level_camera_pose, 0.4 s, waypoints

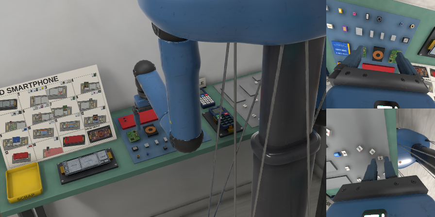R 353 970 1338, 0 100 0, 33 0 -95, 23. L -129 923 1244, 0 100 0, -94 0 -34, 94. Base. Camera 1006, -5 57 82, 100 9 0
R588743584500600500533500405023 L468731561500600500406500466094 B500500500

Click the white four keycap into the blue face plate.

R588747585500600500533500405023
